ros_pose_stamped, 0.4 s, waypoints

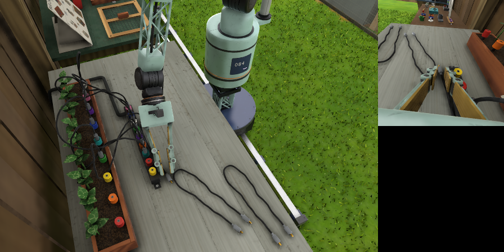R 654 -639 36, 76 -13 -64, -17 -99 0, 24. Camera 1154 -759 930, -57 24 -79, 40 92 0
pose: {position: {x: 0.6535, y: -0.6386, z: 0.0360}, orientation: {x: 0.903, y: -0.078, z: 0.422, w: 0.035}}
gripper: {position: 0.0243}

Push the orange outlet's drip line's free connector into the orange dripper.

pose: {position: {x: 0.6533, y: -0.6381, z: 0.0285}, orientation: {x: 0.903, y: -0.078, z: 0.422, w: 0.037}}
gripper: {position: 0.0238}
